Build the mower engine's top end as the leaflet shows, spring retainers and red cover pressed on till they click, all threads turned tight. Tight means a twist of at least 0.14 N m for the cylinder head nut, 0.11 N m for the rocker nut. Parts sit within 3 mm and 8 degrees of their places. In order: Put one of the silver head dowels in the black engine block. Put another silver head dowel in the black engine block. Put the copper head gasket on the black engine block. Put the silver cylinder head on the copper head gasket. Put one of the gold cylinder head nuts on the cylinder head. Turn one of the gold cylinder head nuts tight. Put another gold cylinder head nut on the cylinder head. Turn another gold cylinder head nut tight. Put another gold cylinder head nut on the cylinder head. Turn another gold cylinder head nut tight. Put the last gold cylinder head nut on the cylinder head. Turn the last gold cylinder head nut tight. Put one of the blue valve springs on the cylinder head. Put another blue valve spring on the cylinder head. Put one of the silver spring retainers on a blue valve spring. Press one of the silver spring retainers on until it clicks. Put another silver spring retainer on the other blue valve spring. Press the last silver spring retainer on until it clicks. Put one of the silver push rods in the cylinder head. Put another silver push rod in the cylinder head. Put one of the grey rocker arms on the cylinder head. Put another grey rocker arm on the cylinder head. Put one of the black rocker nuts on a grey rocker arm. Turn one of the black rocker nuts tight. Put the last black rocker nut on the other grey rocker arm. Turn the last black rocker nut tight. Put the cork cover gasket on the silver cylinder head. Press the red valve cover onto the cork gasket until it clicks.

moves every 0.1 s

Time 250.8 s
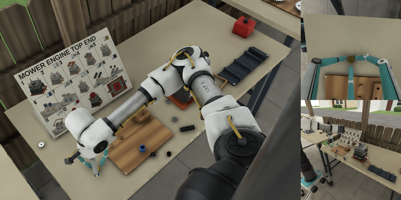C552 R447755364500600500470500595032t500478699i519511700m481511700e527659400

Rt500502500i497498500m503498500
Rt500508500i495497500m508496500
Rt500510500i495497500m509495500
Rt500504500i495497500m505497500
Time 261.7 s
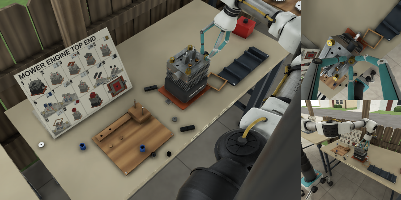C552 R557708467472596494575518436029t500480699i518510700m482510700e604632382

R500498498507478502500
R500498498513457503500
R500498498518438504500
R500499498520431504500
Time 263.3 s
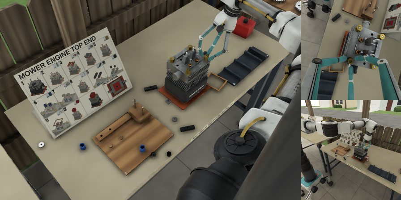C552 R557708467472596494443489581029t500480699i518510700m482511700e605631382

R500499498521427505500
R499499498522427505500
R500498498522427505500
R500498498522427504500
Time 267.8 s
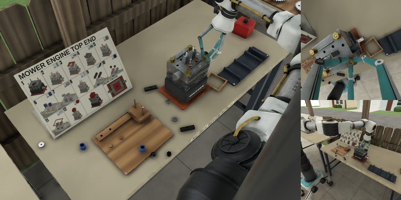C552 R557710467476597494590520460014t500486699i511506699m488506699e604630383

R500499498487553497500t500502499i497498499m503498499
R499499498492532499500t500499500i501500500m499500500
Rt500498500i501501500m499501499
R500498499499505500500t500498500i501501500m498501499
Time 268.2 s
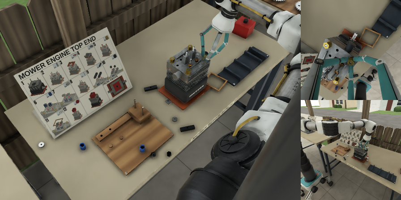C552 R557711467476597494569513429018t500485699i514507699m487508699e604630382

R500498499t500497500i501501500m498501500
Rt500496500i503502500m496502500
Rm497501500e498507502
Ri502502500m497501500
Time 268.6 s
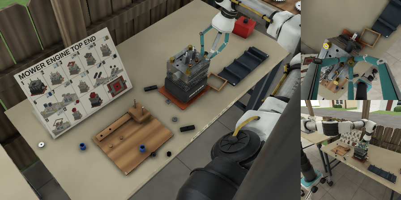C552 R557710467476597494569513429026t500481699i517509699m483509699e604630383

Ri501502500
R500498498t500499500i501501500m499501500
R500495498500500502500
R501492498499500504500
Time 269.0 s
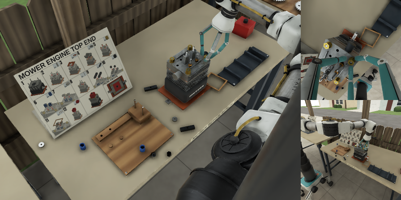C552 R557710467475597494569514429028t500480699i517510699m482510699e604631382

R501492498499500505500
Rt500500501
hold
Re498506502
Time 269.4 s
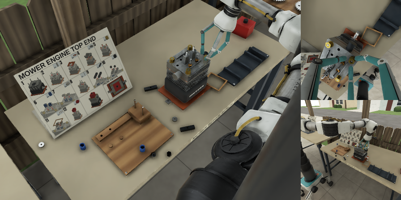C552 R557709467471596493568515429028t500479700i518510699m482510699e604630382

hold
hold
hold
hold
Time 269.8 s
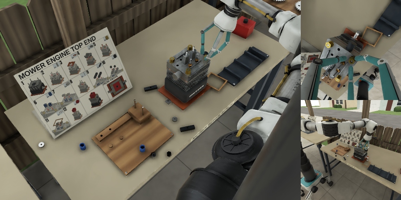C552 R557709467471596493568516429028t500479700i518510699m482510699e604631382

R500499498507478501500
R500499498513456502500
R501499498519437504500
R500498498521430504500
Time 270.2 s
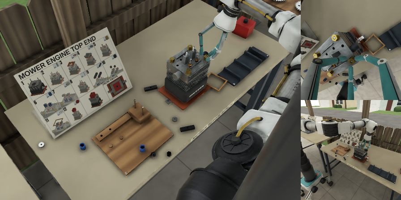C552 R557709467472596493591525467028t500479700i518510699m482510699e604631382

R500498498522427505500
R500498498522426505500
R500498498522426505500
R500498499522426505500
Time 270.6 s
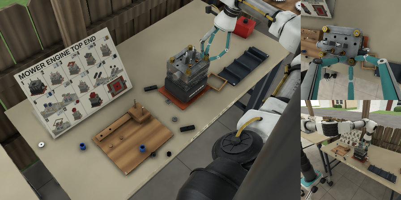C552 R557709467472596493584528546028t500479700i518510699m482510699e604631382

R500498499522426505500
R500498498522426505500
R500499498522425505500
R500498498522425505500
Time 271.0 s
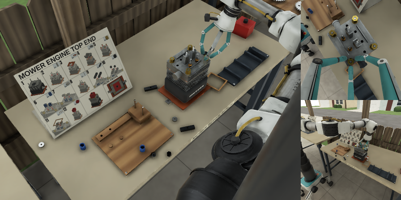C552 R557709467472596493523513596028t500479700i518510699m482510699e604631382

R500498498522425505500
R500498498522426505500
R500498498523426505500
R500498498523426505500
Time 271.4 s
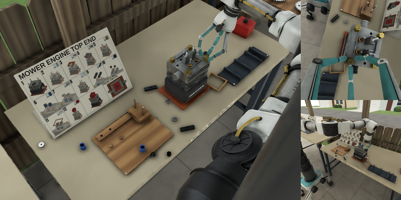C552 R557709467472596493447490584028t500479700i518510699m482510699e604631382

R500498498522426505500
R500499498522426504500
R500499499522426504500
R500499498522426505500
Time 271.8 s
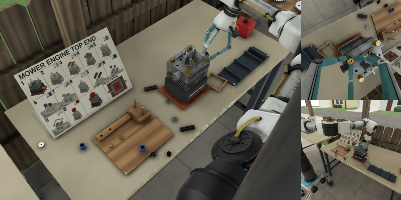C552 R557709467472596494405473517028t500479700i518510699m482510699e604630382

R500498498522425505500
R500498498522425505500
R500498498523425505500
R500499498523426505500
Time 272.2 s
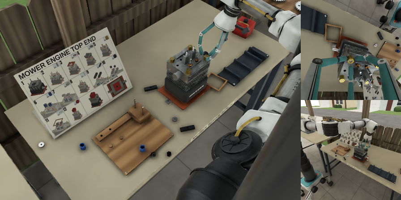C552 R557709467472596493426474439028t500479700i518510699m482510699e604631382

R500502498523426505500
R500505498521430504500t500503499i498499500m502499500
R499504498516448501500t500506499i496498500m504498500
R498502498510469497500t500505500
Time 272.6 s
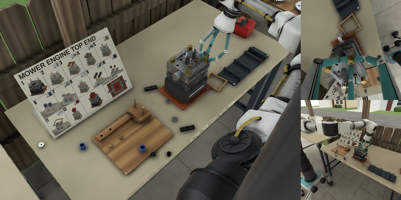C552 R557710467472596494484489402022t500484699i515509699m485509699e604631382

R498499498t500504500i496498500m504498500
Rt500504500i497498500m504498500
Ri496498500m504498500
Rt500502499i497498499m503498499
Rt500505498i492495497m508495497
Rt500509496i487492494m513492494
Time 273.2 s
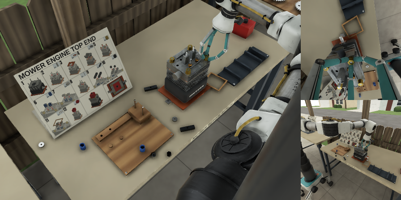C552 R557710467476597495490492401016t500487699i513507699m488507699e604631382

R500498498499504500500t500510496i486492494
R500498498494522499500
R500498498489544497500t500509497
R500498498485562496500
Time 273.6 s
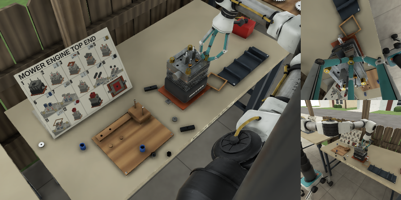C552 R557711467476597494473488405014t500487698i512507699m489507699e604631382

R500498498483570496500
R500498498482574496500
R500498498481575496500
R500498498481575496500
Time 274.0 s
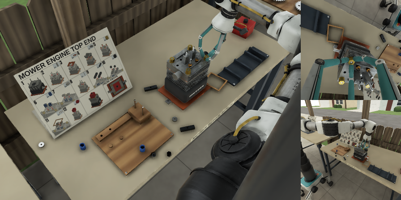C552 R557711467476597495415477453014t500488698i513506699m490508699e604630382

R500498498481575496500i485494494m510491495
R499498498481575496500
R499498498481576496500
R499499498481576496500
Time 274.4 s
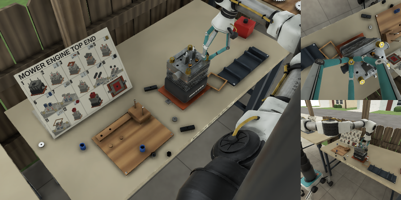C552 R557711467476597494408480533014t500487698i513506699m490507698e604630383

R499499498482576496500
R499498498482576496500t500506499i488497496m505494499
R499498498482575497500t500507498i487497495m505493498
R499498498481575497500t500509498i486496495m507493498
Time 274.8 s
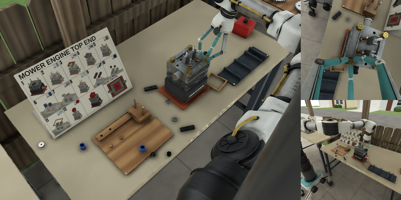C552 R557711467476597495461496592014t500486699i512506699m488506698e604630383

R500499498481575497500t500508498i490497496m507495498
R500499498481576496500m508496498
R500499498481576496500i491496497
R499499498481576496500t500508497
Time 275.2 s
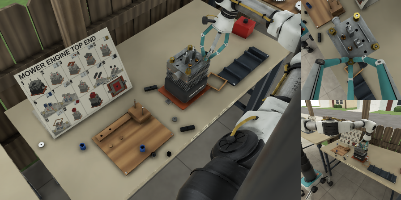C552 R557711467476597494540515591014t500486699i511507698m488506698e604629383

R499499498481575496500
R499499498482575496500
R499499498482575496500t500509497i490495497m509493497
R500499498482576496500t500510497i489494496m511492496
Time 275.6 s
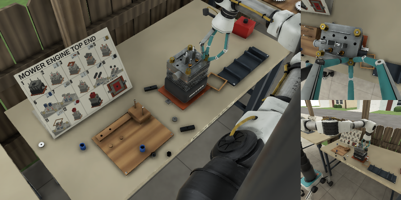C552 R557711467476597495592524530014t500487699i511507698m488507699e604629383

R500499498481576496500t500511496i487492495m513490495e498508504
R500499498481576496500
R499499498482572497500t500508497i490495497m510493496
R499499498487553497500t500503499i497499499m503498498
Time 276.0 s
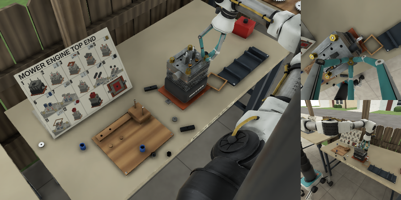C552 R557711467476597495585518450014t500487699i511506698m488507699e604630382

Rt500499500i500501500m499500500
Rt500498500i501501500m499501500
R500499499499505500500t500498500i501501500m498501500
Rt500497500i501501500m498501500
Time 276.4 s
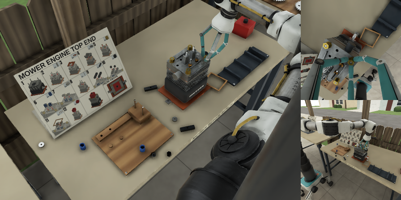C552 R557711467476597495569513429018t500485699i514508698m487508699e604630383

Rt500496500i502502500m496502500
R500498498i502502500m497501500
Rt500498500
Rt500498500i502501500m499500500
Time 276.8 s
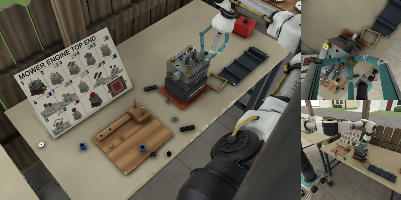C552 R556711467476597495568513428026t500481699i516510698m483510699e604630382

Ri502500501
R501495498499500502500m499501500
R501492499499500505500i501500501
R501492499
hold
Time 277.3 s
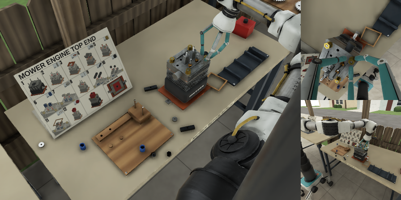C552 R556710467473596494568515428028t500479699i518510699m482510699e604630382

hold
hold
Ri500501500
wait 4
R501498497
hold
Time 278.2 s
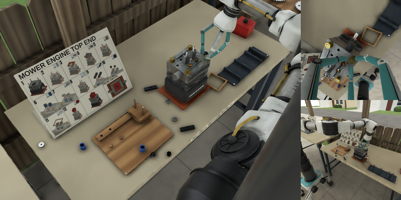C552 R557709467472596494568515428028t500479699i517511699m482510699e604629382

hold
hold
hold
R500499498506478501500
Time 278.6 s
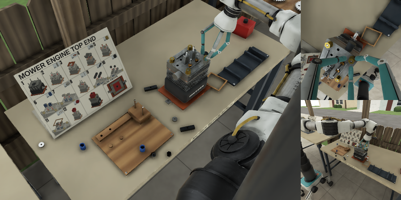C552 R557709467472596494568515428028t500479699i517511699m482510699e604629382

R500499498513456503500
R499498498519437504500
R499498498521430505500
R500498498522427505500
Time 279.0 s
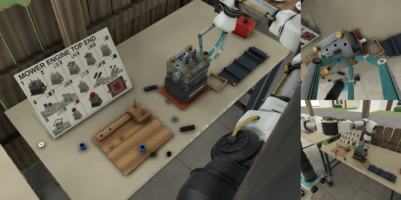C552 R557709467472596494595527485028t500479699i517511699m482511699e604629382

R500498498522426505500
R500498498522426505500
R500498498522426505500
R500498498522426505500
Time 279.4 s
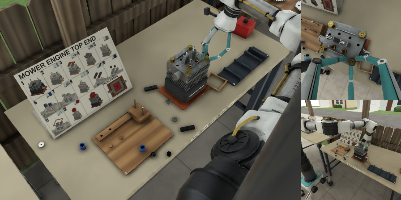C552 R557709467472596493574526563028t500479699i517511699m482511699e604629382

R500499499522426505500
R500499499522426505500
R500499498522426505500
R500498498523426505500
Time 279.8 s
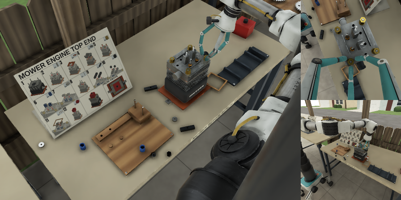C552 R557709467471596493505508600028t500479699i517511699m482511699e604629382

R500498498523426505500
R500498498523426505500
R500498498522426504500
R500498498522425504500
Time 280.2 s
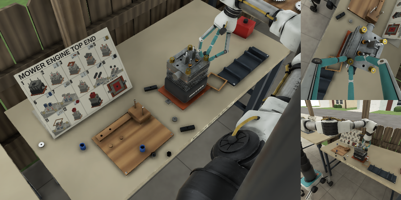C552 R557709467471596494433485572028t500479699i517511699m482511699e604629382

R500498498522425504500
R500498498522426505500
R500498498522426505500
R500498498522426505500
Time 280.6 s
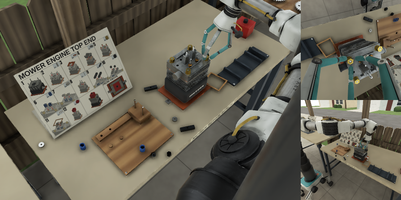C552 R557709467472596493404471498028t500479699i517511699m482511699e604629382

R500498498523426505500
R500499498523426505500
R500499498522426505500
R500502498522426504500
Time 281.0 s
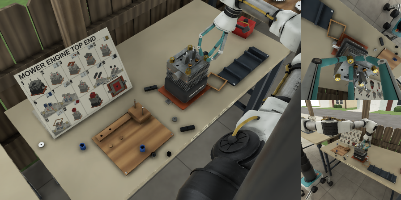C552 R557709467471596493438476425028t500479699i517511699m482511699e604629382

R500504499521429504500t500501500i498498500m502499500
R499504498516447501500t500507500i496497500m504498500
R498502498510469498500t500509500
R498500498505487496500t500503500i496498500m504498500
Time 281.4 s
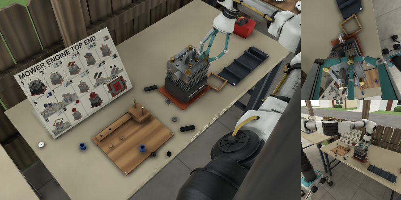C552 R557711467474596494487490401019t500486699i514508699m486509699e604630382

Rt500498500i496498500m504497500
Rt500498500i496498500
Rt500503500i497498499m502498499
Rt500508498i492495496m507496497
Rt500512496i486492494m513493494
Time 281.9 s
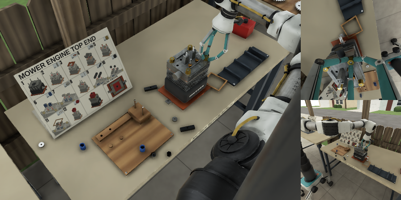C552 R557711467476597494488491401015t500486699i512507699m488507699e604630383

Rt500512496i485491494m515492494
Ri485491494
R500498498497512500500t500510497
R500498498492535499500
R500498498486556497500e499507502
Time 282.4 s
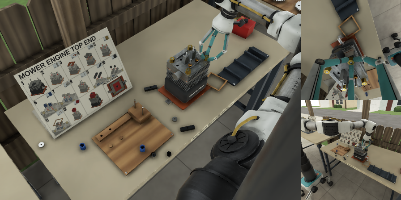C552 R557711467476597495470487405014t500487698i512506699m489508699e604630383

R500498497483570496500
R500498498481575496500i484493494m512490495
R500498497481578496500
R500498497480579496500t500506498i488497496m507493497
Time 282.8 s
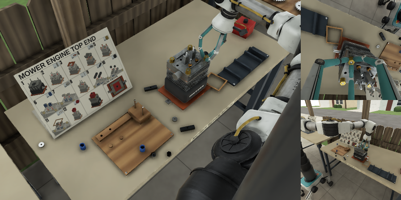C552 R557711467476597495412476458014t500487698i512506699m489507699e604630382

R500498497480579496500
R499499498480579496500
R499499498480579496500
R499499498480579496500
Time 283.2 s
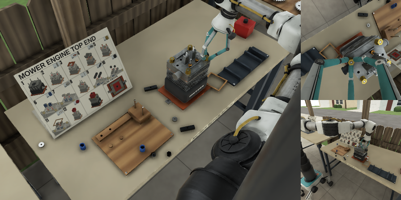C552 R557711467476597495412481543014t500487698i512507699m489507699e604630382

R499499498480579496500
R499499498481579496500
R499498498481579496500
R500498498481579496500
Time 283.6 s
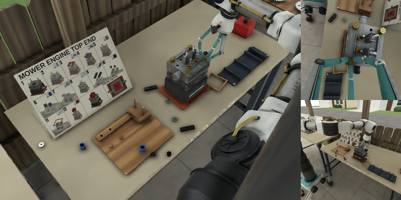C552 R557711467476597495474499597014t500486699i511507699m489507699e604630382

R500498498480579496500t500509497i487494495m510493496
R500499498483566497500t500510497i486493494m512492495
R500499498489544498500t500509497i487494495m510492496
Rt500507498i490496496m508493497
